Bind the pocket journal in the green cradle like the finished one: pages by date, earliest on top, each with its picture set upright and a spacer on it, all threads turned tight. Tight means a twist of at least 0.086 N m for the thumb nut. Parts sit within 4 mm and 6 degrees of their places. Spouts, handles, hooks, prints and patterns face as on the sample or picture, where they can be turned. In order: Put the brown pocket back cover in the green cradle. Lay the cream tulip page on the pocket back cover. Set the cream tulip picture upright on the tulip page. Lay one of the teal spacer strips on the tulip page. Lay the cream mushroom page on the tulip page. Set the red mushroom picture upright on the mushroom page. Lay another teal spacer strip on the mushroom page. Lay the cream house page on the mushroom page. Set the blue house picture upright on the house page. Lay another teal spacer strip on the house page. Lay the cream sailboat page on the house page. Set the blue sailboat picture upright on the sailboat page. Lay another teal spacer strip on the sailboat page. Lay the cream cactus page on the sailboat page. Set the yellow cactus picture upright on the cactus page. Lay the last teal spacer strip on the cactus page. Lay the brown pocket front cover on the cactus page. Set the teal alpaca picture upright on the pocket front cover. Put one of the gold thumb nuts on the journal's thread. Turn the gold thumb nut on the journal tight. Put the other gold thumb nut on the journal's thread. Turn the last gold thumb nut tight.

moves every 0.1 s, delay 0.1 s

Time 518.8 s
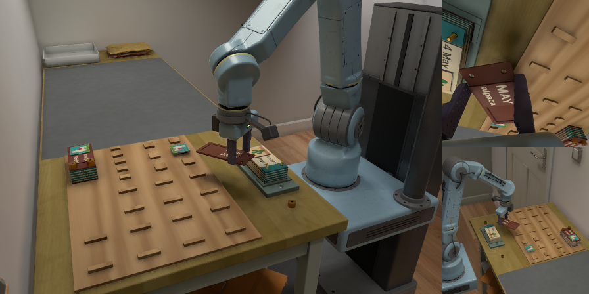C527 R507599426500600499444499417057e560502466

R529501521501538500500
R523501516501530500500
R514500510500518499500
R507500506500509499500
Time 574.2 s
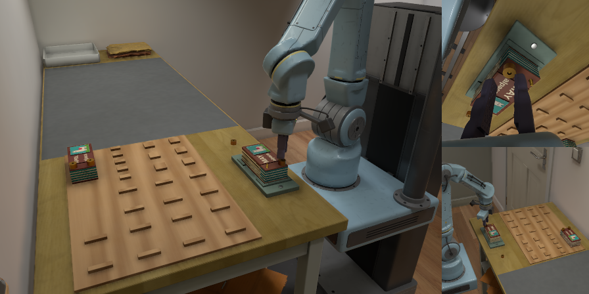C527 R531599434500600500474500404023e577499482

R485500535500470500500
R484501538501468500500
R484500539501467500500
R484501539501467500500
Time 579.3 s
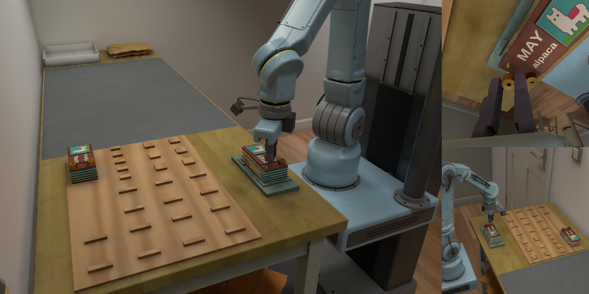C527 R527600431500600500538500593015e572499479

R496503502
R496503502
R497504501
R499504500
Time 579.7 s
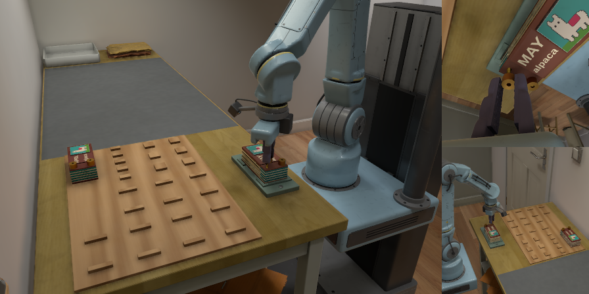C527 R525601432500600500538500593015e571499478

R500504500
R500503500
R500504500
R500504500
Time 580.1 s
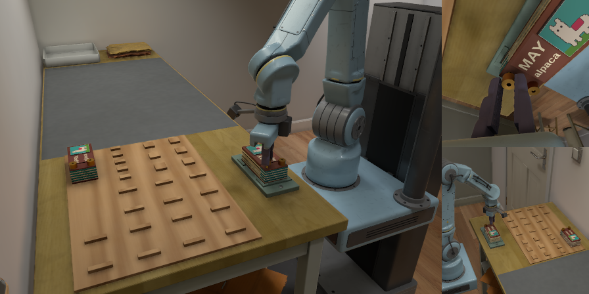C527 R525602432500600500538500593015e570500477

R500503500
hold
hold
R502500499500519500500
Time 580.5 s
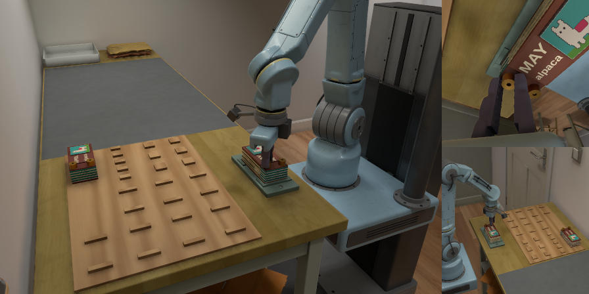C527 R525604432500600500538500593015e569500476

R503500498500539500500
R503500498500547500500
R503500498500548500500
R502500497500549500500
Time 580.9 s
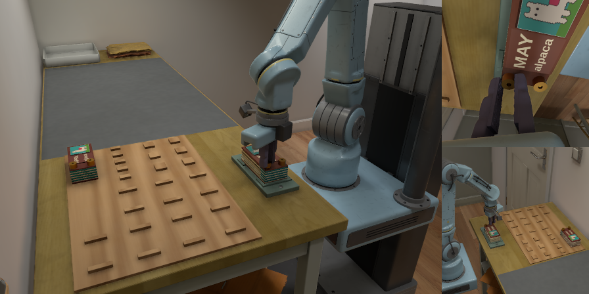C527 R526604431500600500575500567015e570500476

R501500497500549500500
R501500496500550500500
R500500496499549500500
R499500497499549500500
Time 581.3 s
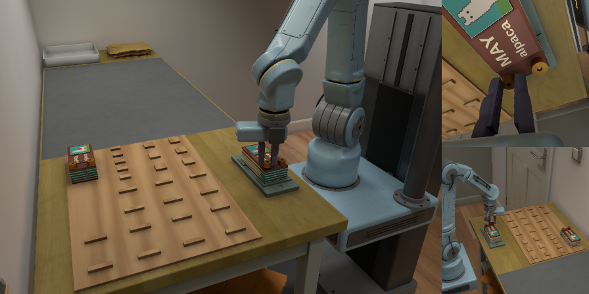C527 R526604430500600500600500499015e569500476

R498500497500549500500
R498500497500549499500
R498500498500549499500
R497500499500550500500
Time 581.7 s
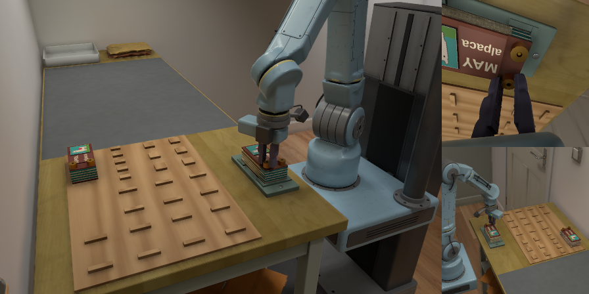C527 R526604429500600500573500432015e569500475

R497500499500551500500
R497500499499552500500
R496500500499552500500
R496500501499551499500
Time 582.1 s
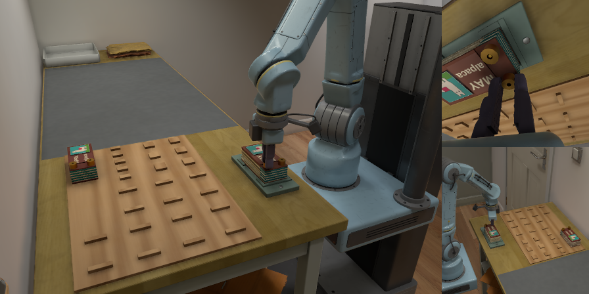C527 R525604428500600500506500400015e568500474

R497500502500551499500
R497500502500551500500
R497500503500552500500
R498500504499551500500
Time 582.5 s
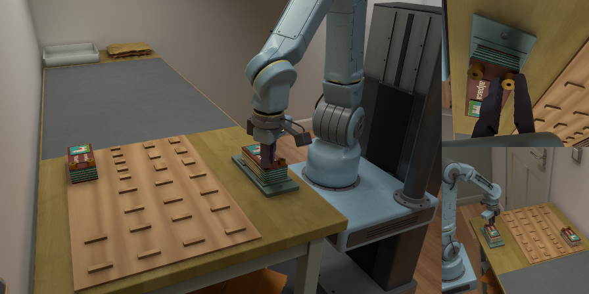C527 R523604428500600500435500424015e568500473

R499500504499551500500
R499500504500551499500
R500501504500550499500
R501500504500550500500
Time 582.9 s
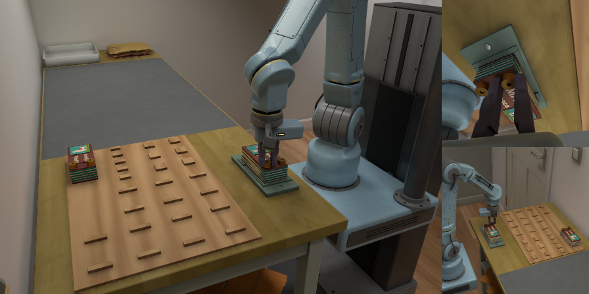C527 R522604430500600500400500500015e568500474

R502500504500549500500
R502500504500548500500
R501500503500533500500
R501500502
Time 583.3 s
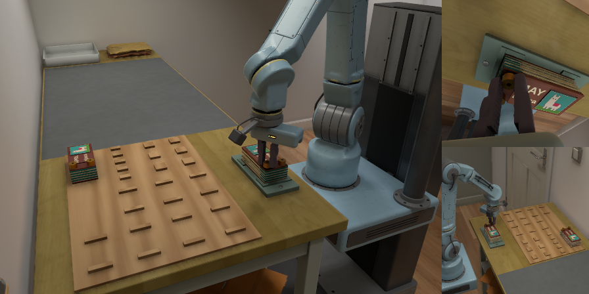C527 R523604431500600500419500559015e568500474

hold
R501500501500500499500
hold
hold
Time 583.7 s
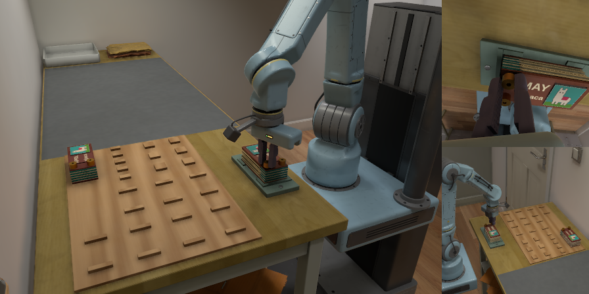C527 R523604431500600500427500569015e568500475

R500500501500494500510
R499500501500486500507
R498500499500472500500
R497500497500459500500
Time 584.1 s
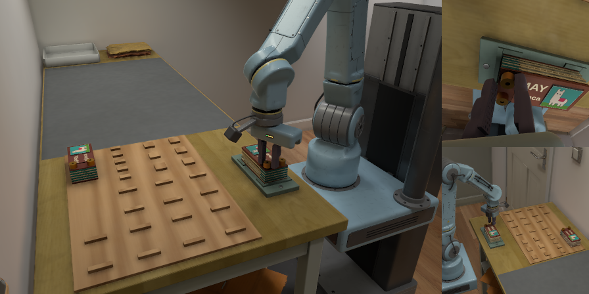C527 R523604432500600500421500562026e568500475

R498500496500452500500
R499500496500450500500
R500500496500449501500
R501500496500450501500
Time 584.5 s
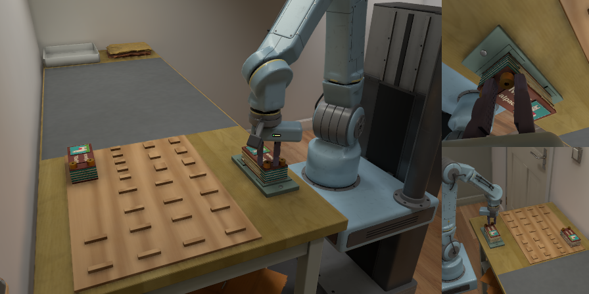C527 R522604430500600500400500499023e567500474

R502500496501450500500
R502500496501449500500
R503500496500449500500
R504500498500450500500
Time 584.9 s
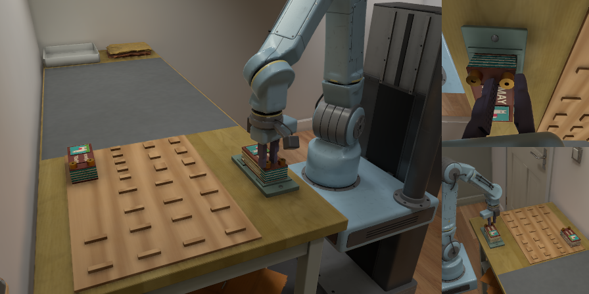C527 R522604428500600500428500431023e567500473

R504500498500449501500
R504500499500450501500
R505500500501450500500
R505500501501449500500
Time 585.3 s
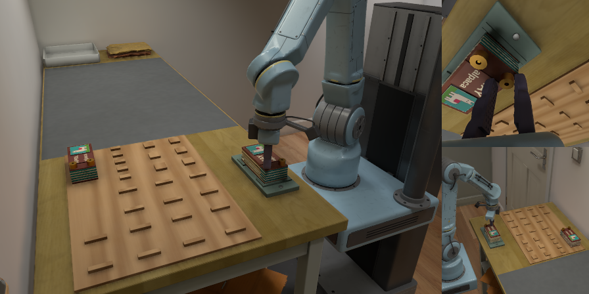C527 R524604428500600500495500400023e568500474

R504500501500449500500
R503500502500450500500
R503500503500451500500
R503500504500451501500
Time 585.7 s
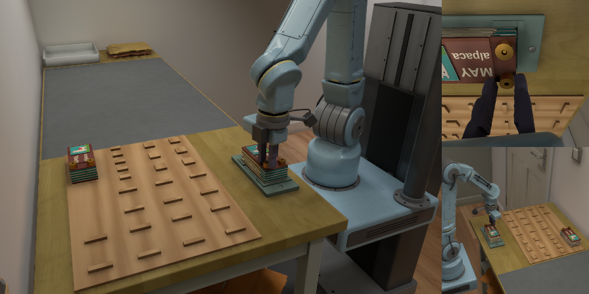C527 R526604428500600500572500430023e569500475

R502500504500451501500
R501500504500452500500
R501500504500452500500
R500500504500451500500
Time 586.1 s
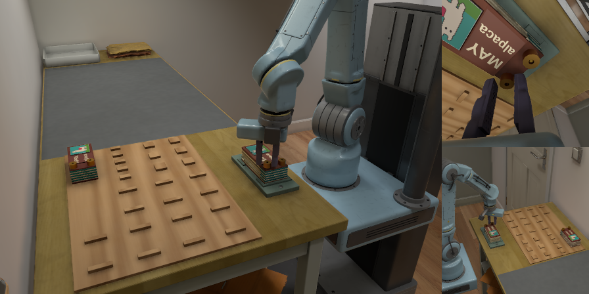C527 R527604430500600500599500487023e569500476

R499500505500451500500
R498500504500452501500
R498500504500452501500
R497500503501451500500
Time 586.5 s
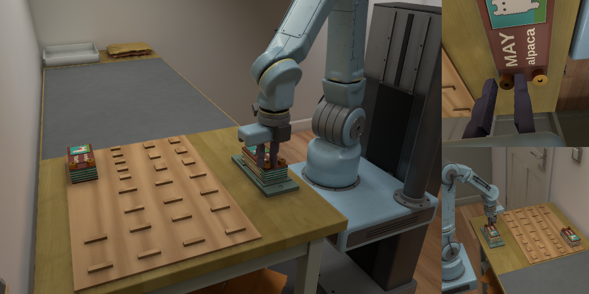C527 R526604432500600500583500556023e570500477

R496500502501452500500
R496500502500452500500
R496500501500452500500
R496500499500451500500
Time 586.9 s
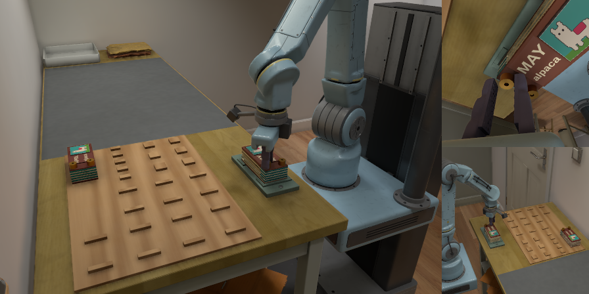C527 R525604433500600500525500597023e569500477

R497500498500460500478
R498500499500480500500
R499500499
R500500500500500500500
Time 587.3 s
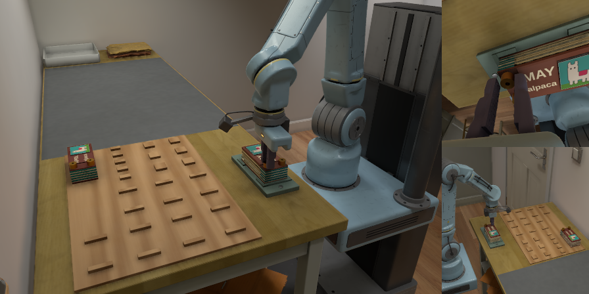C527 R524604432500600500472500596016e569500476

hold
hold
hold
hold
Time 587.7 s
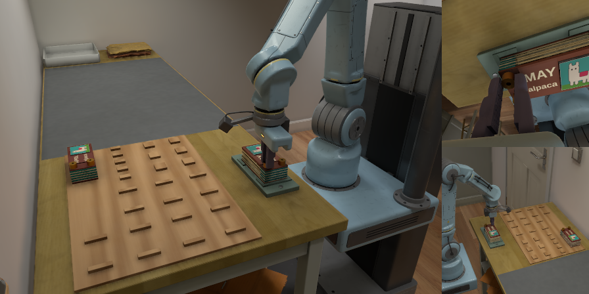C527 R524604432500600500471500596015e568500476

R501500500500520500500
R503500501500540500500
R503500500499547500500
R503500500499547500500
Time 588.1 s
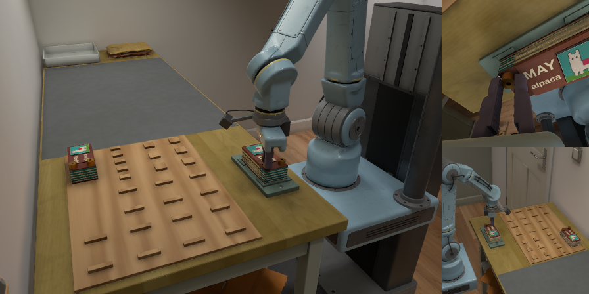C527 R524604432500600500500500600015e569500476

R503500499500547500500
R503500499500548500500
R503500498500548500500
R502500498499548500500
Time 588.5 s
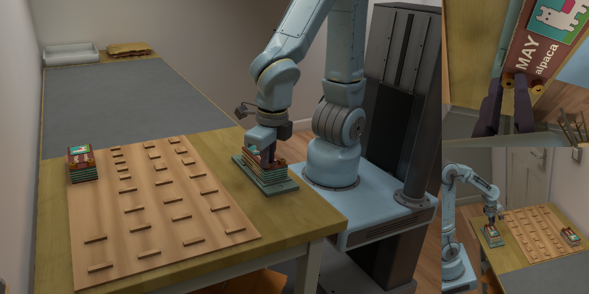C527 R526604432500600500565500576015e569500476

R501501497499548500500
R501500497500548500500
R500500497500548500500
R500500497500548500500
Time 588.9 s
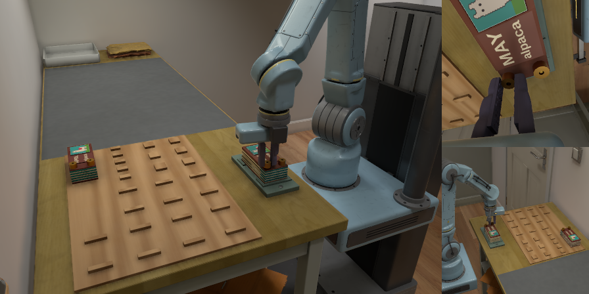C527 R526604430500600500600500505015e569500476

R499500497500549499500
R499500497500550499500
R498500498500550499500
R498500498500550500500
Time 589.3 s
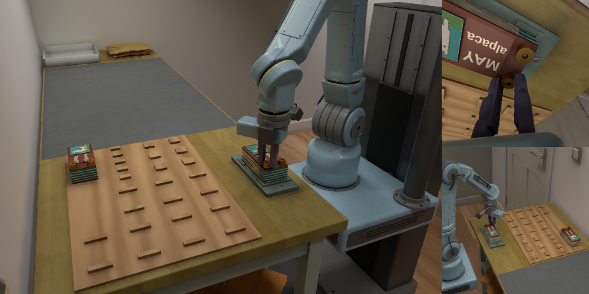C527 R526604429500600500578500437015e568500475

R497500499500550500500
R497500499499550499500
R497500500499550499500
R497501500500550500500
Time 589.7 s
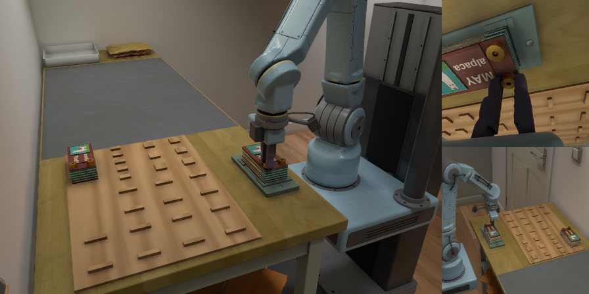C527 R525604428500600500514500401015e568500474

R497501501500549500500
R497500501499550500500
R497500502499551500500
R498500502499551499500
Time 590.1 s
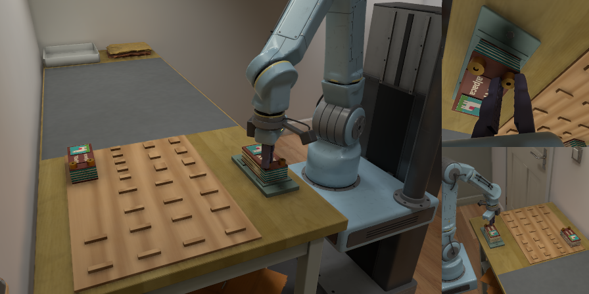C527 R523604428500600501451500413015e567500474

R498500503499551500500
R499500503499551500500
R499500503499550500500
R500500503500550500500
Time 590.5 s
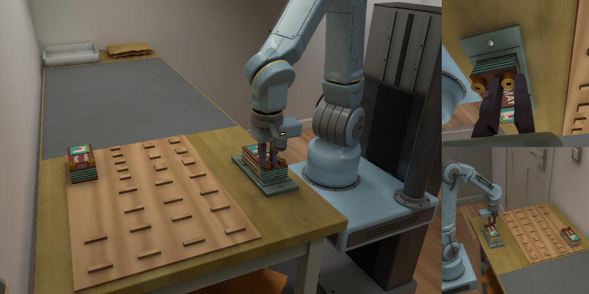C527 R523604430500600500404500471015e567500474

R500500503500550500500
R501500504499550500500
R502500503499548500500
R502500502500534500500
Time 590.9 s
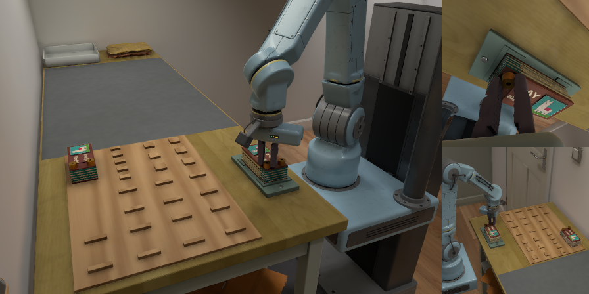C527 R523604431500600500415500552015e568500475

hold
hold
R500500500500500500500
R500500500500500500510
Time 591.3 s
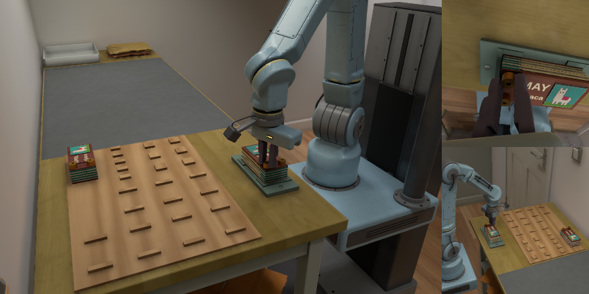C527 R523604431500600500427500569015e568500475

R499500500500496500507
R499500500500489500500
R498500499500475500500
R497500498500461500500
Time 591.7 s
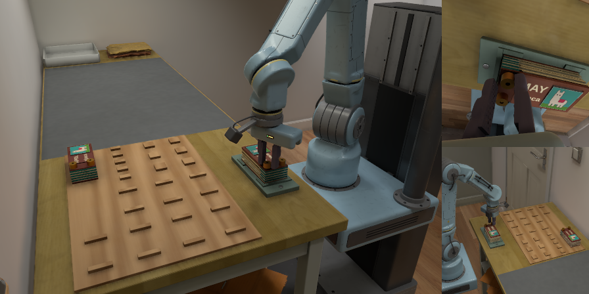C527 R523604431500600500419500559023e568500475

R497500497500453500500
R499500496500450500500
R500500496500450500500
R501500496500450500500
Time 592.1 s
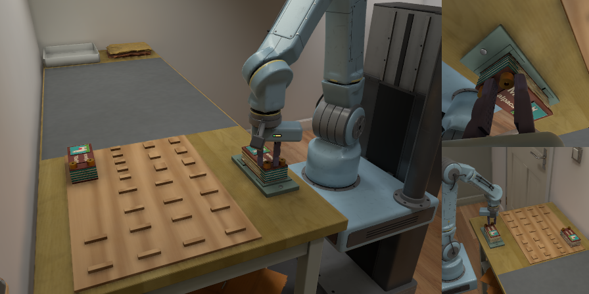C527 R522604430500600500400500493023e567500474

R501500495500450501500
R502500496501449501500
R503500497501450500500
R504500497500450500500
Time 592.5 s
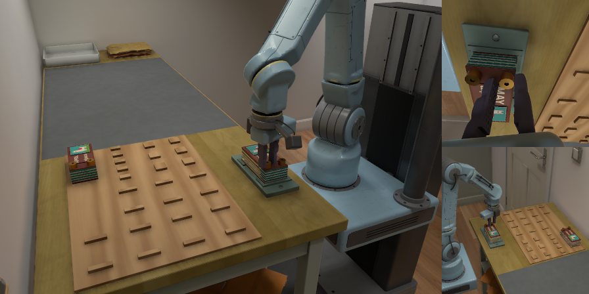C527 R523604428500600500432500427023e567500474

R504500498500449500500
R504500499500449501500
R504500500500450501500
R505500501501450500500
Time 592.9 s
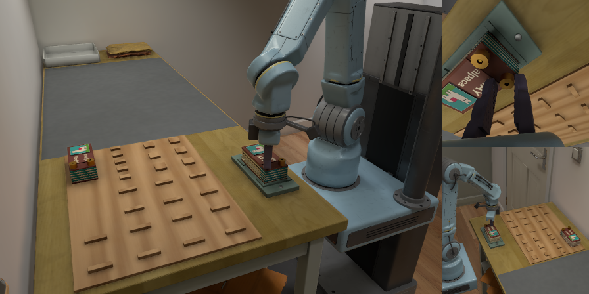C527 R524604428500600499501499400023e567500474

R504500501501449500500
R504500502500450500500
R504500503500451500500
R503500504500451501500
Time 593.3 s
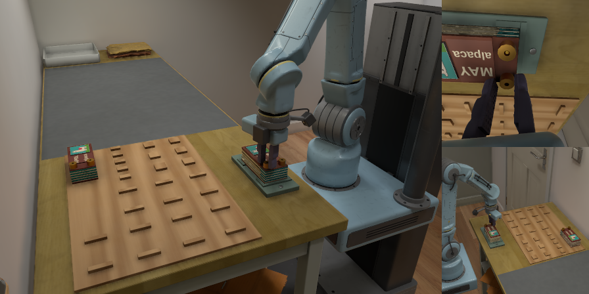C527 R526604428500600500575500434023e568500475

R502500504500451501500
R501500504500452500500
R500500504500452500500
R500500504500452500500
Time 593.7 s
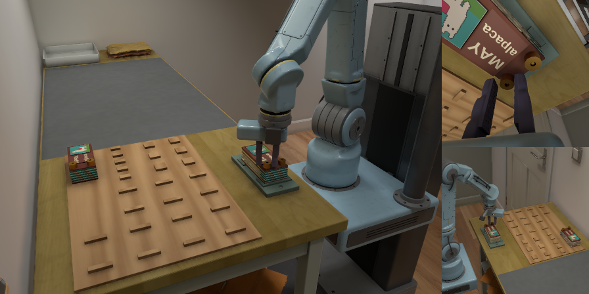C527 R527604430500600500600500493023e569500476

R500500504500452501500
R498500504500452501500
R498500504501451500500
R497500503501451500500
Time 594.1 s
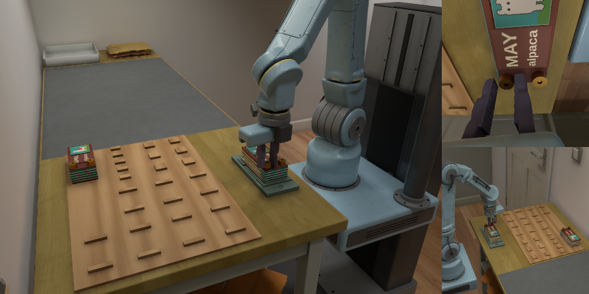C527 R526604432500600500574500567023e570500477

R496500502500451500500
R496500502500452500500
R496500501500452500500
R496500500500451500500
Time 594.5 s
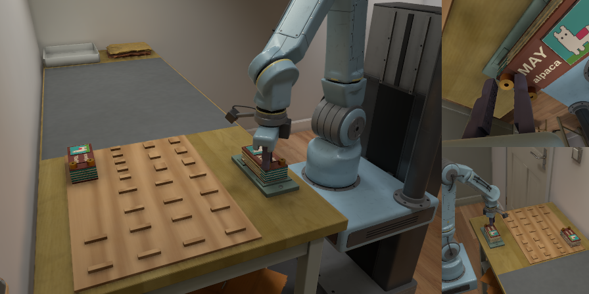C527 R525604433500600500519500598023e569500477

R496500499500458500477
R498500498500476500500
R500500499500492500500
R500500500
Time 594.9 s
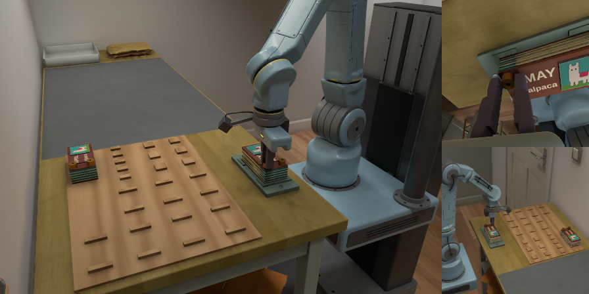C527 R524604432500600500471500596016e568500476

hold
hold
hold
hold
R502500501500520500500
